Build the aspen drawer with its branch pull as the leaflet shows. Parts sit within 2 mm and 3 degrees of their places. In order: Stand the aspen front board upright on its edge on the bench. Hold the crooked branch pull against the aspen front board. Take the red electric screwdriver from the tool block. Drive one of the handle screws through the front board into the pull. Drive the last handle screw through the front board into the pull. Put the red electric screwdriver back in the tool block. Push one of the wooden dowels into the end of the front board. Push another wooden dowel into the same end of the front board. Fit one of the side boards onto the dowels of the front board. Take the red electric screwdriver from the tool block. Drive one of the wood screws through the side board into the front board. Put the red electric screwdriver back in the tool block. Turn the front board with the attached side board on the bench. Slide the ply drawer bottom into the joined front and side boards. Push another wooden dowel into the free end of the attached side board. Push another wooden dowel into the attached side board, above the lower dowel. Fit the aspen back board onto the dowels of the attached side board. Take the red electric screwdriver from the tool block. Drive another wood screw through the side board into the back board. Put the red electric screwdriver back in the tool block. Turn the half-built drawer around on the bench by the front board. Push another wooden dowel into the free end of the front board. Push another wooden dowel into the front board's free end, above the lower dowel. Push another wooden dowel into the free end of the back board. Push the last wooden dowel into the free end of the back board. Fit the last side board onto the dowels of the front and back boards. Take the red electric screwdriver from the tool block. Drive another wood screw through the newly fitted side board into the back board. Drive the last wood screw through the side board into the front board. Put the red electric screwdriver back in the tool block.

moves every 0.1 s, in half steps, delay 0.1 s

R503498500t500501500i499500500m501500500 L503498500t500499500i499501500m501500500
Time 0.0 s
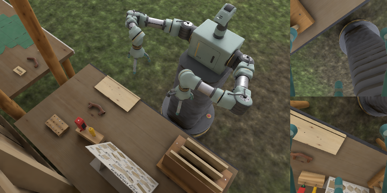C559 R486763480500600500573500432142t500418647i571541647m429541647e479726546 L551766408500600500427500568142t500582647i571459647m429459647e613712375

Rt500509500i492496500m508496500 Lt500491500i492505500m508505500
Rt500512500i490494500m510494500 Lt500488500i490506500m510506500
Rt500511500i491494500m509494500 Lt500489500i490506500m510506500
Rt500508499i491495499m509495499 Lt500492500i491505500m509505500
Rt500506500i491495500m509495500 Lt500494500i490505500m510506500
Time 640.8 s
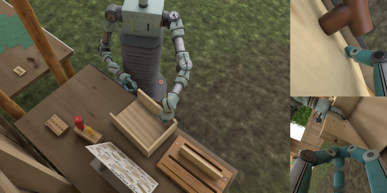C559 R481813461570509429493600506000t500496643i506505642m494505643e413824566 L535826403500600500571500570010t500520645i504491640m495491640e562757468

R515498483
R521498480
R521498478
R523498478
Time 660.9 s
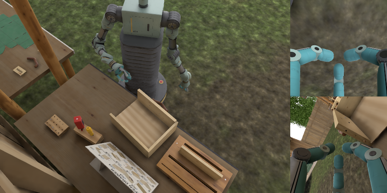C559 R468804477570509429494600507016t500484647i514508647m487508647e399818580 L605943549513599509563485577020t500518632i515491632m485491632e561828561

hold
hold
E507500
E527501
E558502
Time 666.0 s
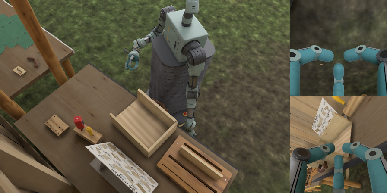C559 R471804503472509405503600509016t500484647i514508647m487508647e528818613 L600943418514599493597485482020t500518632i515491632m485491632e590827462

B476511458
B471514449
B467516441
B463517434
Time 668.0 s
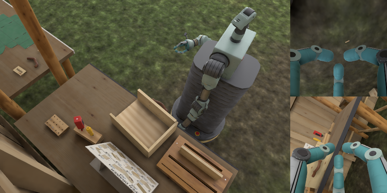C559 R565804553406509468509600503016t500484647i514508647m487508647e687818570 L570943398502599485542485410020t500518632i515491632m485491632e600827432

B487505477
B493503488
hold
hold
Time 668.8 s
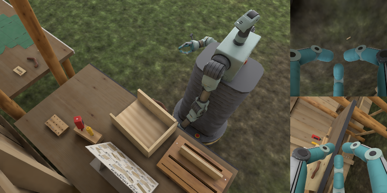C559 R573804553404509475509600502016t500484647i514508647m487508647e696818561 L567943398502599485535485408020t500518632i515491632m485491632e599827430

R503502499 L500502500e500504500
R500510500e500512500 L500510500e500512500
R500520500e500522500 L500520500e500522500
R501532498e500534500 L500532500e500534500
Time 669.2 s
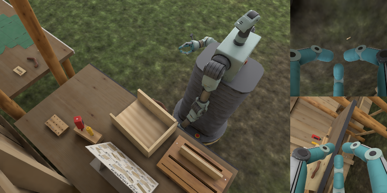C559 R573804553404509475509600502016t500484647i514508647m487508647e697819561 L567944398501599485535485408020t500518632i515491632m485491632e599828430

R501542498e500546500 L500544500e500546500
R503552499e500554500 L500554500e497554498
R503562499e503558499 L501564498e489558496
R503568499e504560500 L501570498e480558491
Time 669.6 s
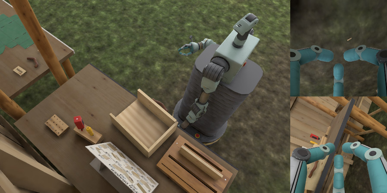C559 R573810552404509475509600502016t500484647i514508647m487508647e696824561 L567950398501599485535485408020t500518632i515491632m485491632e599833430

R503566499e502560501 L501566498e485558494
R501562498e502560501 L500562500e493558496
R500558500e499560502 L500558500e500560500
R500556500e499560502 L500558500e502560501
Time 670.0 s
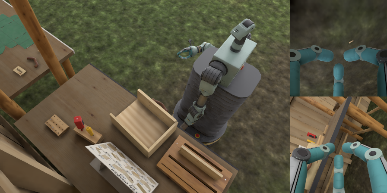C559 R573821552404509475509600502016t500484647i514508647m487508647e697833561 L567960398501599485535485408020t500518632i515491632m485491632e597842429

R502558501e499560502 L500558500e500560500
R503556499e500560500 L500556500e502560501
R503558499e500560500 L500558500e497558501
R501556498e500560500 L500558500e500560500
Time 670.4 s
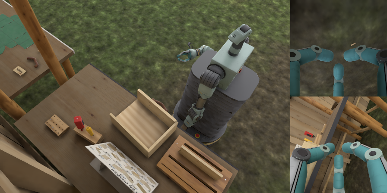C559 R573830553404509475509600502016t500484647i514508647m487508647e697842561 L567969398501599485535485408020t500518632i515491632m485491632e597851429

R501558498e500560500 L502560501e498560499
R501558498e500560500 L500558500e500560500
R501556498e500560500 L501556498e502560501
R503554499e500560500 L501556498e503560502
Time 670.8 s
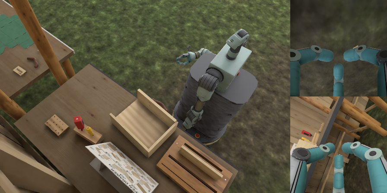C559 R573838553404509475509600502016t500484647i514508647m487508647e697851561 L567978398501599485535485408020t500518632i515491632m485491632e596860428

R503558499e500560500 L500558500e500560500
R502556501e500562500 L500558500e502560501
R500560500e500562500 L500560500e498560499
R500560500e500562500 L500560500e498560499
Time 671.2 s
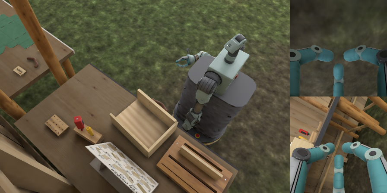C559 R573847552404509475509600502016t500484647i514508647m487508647e697860561 L567987398501599485535485408020t500518632i515491632m485491632e596869429

R501558498e500562500 L500558500e502562501
R501556498e500562500 L500558500e503562502
R503558499e500562500 L500560500e500562500
R502558501e500562500 L502560501e502562501
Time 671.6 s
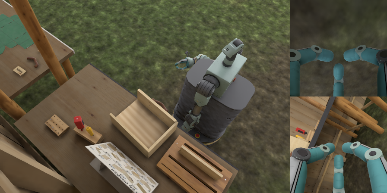C559 R573856552404509475509600502016t500484647i514508647m487508647e697869561 L567996398501599485535485408020t500518632i515491632m485491632e597878429

R502560501e500562500 L502560501e500562500
R500560500e500562500 L500560500e497562501
R501560498e500560500 L500560500e498562499
R501558498e500562500 L500560500e500562500
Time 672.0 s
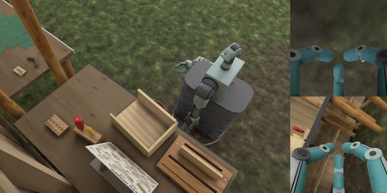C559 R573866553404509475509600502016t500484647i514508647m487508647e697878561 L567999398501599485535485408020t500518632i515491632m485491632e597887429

R501556498e499562502 L498556499e505562503
R501550498e497562501 L501550498e515564506
R500542500e495560501 L500542500e524560511
R502532501e496546500 L502532501e518548508
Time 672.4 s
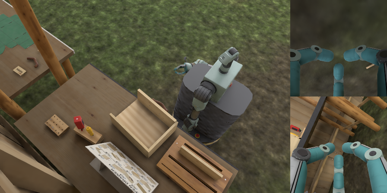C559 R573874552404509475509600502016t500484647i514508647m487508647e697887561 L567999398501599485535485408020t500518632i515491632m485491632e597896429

R502520501e497530501 L500520500e510530506
hold
hold
hold
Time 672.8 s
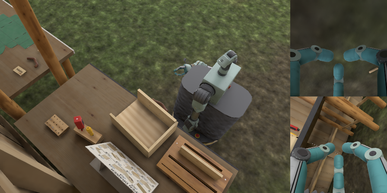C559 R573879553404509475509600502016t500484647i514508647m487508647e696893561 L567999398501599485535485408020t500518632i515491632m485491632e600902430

hold
hold
B500504500
B502515500
B503530500
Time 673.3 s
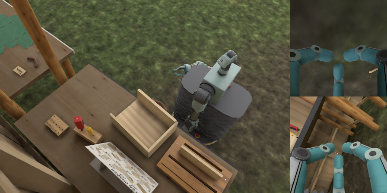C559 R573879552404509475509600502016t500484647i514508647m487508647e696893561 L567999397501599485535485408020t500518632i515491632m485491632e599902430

B505546500
B506556500
B507561500
B506559500
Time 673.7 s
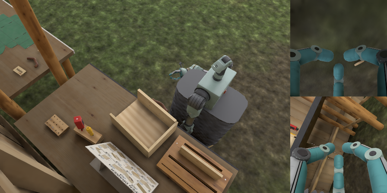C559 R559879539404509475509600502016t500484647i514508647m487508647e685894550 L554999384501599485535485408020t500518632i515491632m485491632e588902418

B505553500
B504541500
B503525500
hold
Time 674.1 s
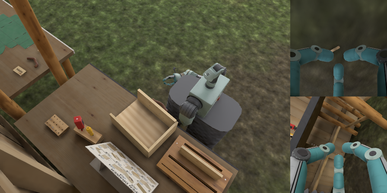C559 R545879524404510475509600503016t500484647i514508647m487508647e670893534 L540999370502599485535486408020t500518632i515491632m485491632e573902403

hold
hold
hold
hold
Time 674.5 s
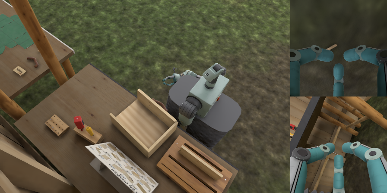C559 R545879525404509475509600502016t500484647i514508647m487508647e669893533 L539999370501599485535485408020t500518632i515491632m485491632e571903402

hold
hold
hold
R501500498 L500502500
R501512498e500514500 L500512500e500514500
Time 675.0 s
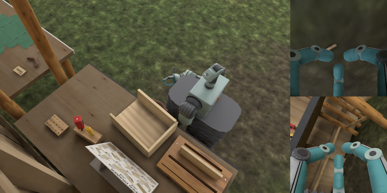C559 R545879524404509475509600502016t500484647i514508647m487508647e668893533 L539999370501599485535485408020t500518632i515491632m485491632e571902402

R501530498e500532500 L500530500e500532500
R502546501e500548500 L500546500e502548501
R502552501e499556502 L500552500e503558502
R502544501e499550502 L500546500e503550502
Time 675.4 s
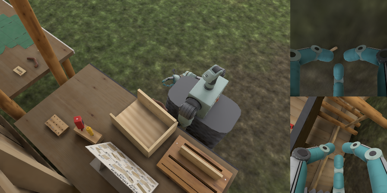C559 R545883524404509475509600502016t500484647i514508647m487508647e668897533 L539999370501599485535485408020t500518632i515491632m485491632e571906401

R500528500e499534502 Le503534502
hold
hold
R501500498
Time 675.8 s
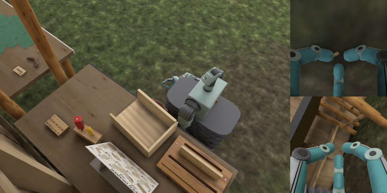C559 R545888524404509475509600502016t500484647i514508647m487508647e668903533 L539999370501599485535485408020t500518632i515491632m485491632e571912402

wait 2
L500504500
L498510499
L498514499
L498516499
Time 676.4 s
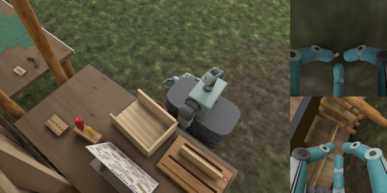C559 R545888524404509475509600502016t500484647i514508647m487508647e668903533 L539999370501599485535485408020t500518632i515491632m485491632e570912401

L498514499
hold
L498506499
hold
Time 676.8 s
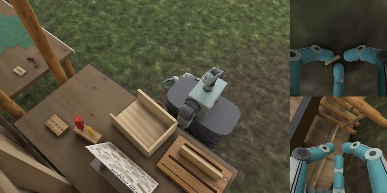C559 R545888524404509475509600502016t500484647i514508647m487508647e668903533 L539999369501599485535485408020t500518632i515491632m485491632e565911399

L500502500
hold
L500500500
L500500500
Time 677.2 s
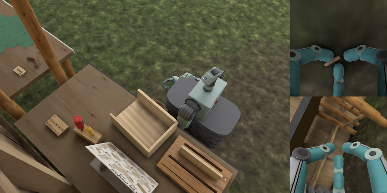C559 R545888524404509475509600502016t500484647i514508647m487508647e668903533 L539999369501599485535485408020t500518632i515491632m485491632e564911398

hold
hold
L500500500i501500501
hold
hold
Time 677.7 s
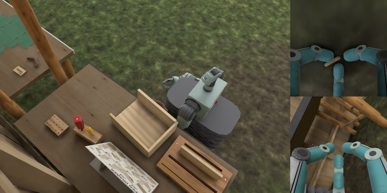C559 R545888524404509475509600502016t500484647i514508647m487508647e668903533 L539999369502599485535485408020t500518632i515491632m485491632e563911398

hold
Lt500496500i497502501m503502500
Lt500495500m504502500
Lt500495500i496502501
Lt500496500i496502500m504502500
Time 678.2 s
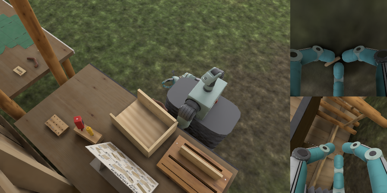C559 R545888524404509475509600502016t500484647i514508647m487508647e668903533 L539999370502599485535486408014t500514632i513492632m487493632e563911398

L500498500t500496500i496502500m504502500
Lt500496500i496502500m504502500
Lt500496500i496502500m504502500
Lt500496500i496502500m504502500
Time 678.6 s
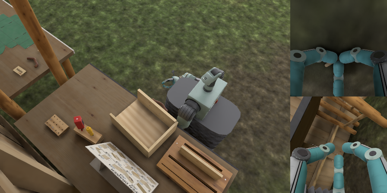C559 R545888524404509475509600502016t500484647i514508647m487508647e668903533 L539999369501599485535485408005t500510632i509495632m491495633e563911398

Lt500498500i501500500m499500500
Lt500499499i497502498m503502498
L500500500t500498498i495503496m505503496
Lt500498498
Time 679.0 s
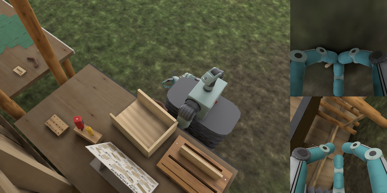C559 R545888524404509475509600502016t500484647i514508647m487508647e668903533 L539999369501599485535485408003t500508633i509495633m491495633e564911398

Lt500497498m506502496
L500500500
hold
Lt500499499i496501498m504501498
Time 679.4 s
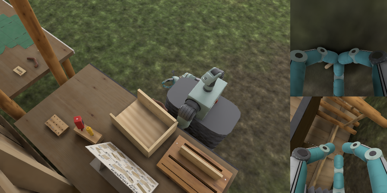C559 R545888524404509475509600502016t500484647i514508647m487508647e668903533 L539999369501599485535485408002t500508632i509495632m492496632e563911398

L500500500t500498499
Li495502497m505501497
Lm505502497
hold
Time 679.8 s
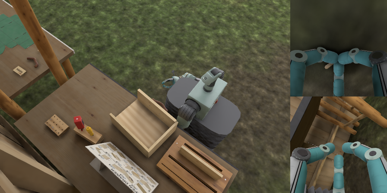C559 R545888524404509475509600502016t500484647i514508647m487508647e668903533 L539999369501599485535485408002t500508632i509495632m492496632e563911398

hold
L500498500
hold
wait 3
L500496500
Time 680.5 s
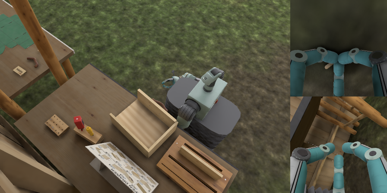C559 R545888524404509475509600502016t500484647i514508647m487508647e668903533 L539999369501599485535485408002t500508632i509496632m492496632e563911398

L500492500
L500488500
L500482500
L501480498
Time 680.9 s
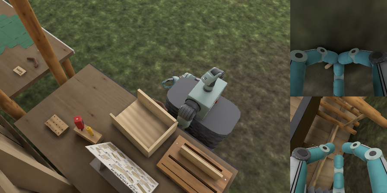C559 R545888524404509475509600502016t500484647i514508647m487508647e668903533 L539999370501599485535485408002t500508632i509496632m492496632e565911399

L503478499
L501480498
L500484500
L500490500
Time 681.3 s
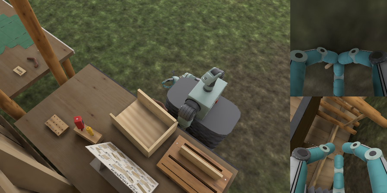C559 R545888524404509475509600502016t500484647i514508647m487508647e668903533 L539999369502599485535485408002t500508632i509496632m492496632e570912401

Li494501497m506501497
hold
hold
Lt500498498i494502496
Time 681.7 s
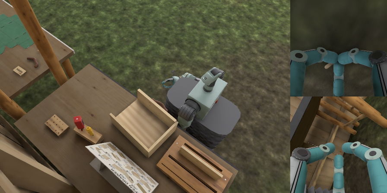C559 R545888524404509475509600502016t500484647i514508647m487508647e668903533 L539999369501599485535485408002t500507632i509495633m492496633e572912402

hold
B500499500
Lt500498499 B500491500
B501477500
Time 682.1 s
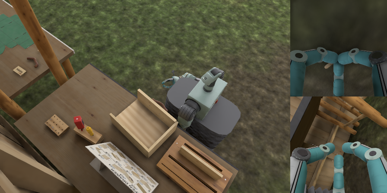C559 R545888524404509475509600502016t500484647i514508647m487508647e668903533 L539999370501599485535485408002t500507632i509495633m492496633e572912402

B502460500
B503447500
B504441500
L500496500 B504441500
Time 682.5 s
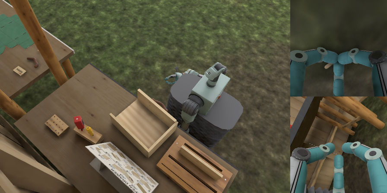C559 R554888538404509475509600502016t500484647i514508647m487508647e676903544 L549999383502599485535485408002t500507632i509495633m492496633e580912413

B503448500
B502459500
B501476500
hold
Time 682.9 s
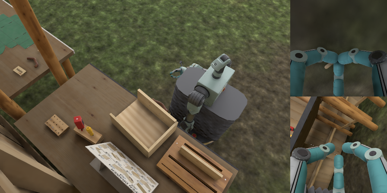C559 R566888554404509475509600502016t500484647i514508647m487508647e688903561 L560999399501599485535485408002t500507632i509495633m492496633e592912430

hold
hold
hold
hold
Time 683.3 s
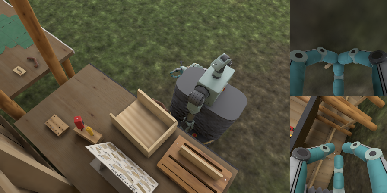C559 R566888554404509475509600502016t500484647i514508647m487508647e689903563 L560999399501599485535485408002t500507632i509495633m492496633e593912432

hold
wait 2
R501496498 L500496500
R500492500e500494500 L500492500e500494500
R500484500e500486500 L500484500e500486500
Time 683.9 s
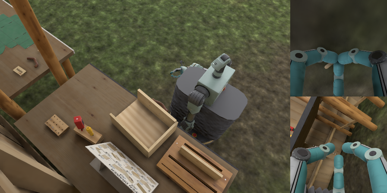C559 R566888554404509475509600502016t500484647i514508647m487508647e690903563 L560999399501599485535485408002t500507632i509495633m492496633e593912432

R500474500e500476500 L500476500e498476499
R501464498e500466500 L500466500e498466499
R501454498e500456500 L500454500e498456499
R501444498e500446500 L500444500e502448501
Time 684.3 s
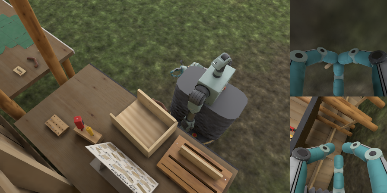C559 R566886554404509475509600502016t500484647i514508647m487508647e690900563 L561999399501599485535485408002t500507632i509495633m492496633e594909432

R503434499e497442501 L500434500e507442504
R502428501e497440501 L500428500e513440505
R502426501e497440501 L500428500e511440504
R500428500e497440501 L500428500e509440505
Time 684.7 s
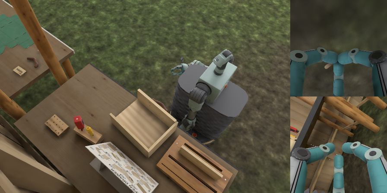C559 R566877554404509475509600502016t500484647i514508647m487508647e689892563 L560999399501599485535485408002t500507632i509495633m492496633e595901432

R501432498e497438501 L500434500e503438502
R501434498e500438500 L500436500e502438501
R501438498e500438500 L500440500e497438498
R501438498e500438500 L500438500e498438499
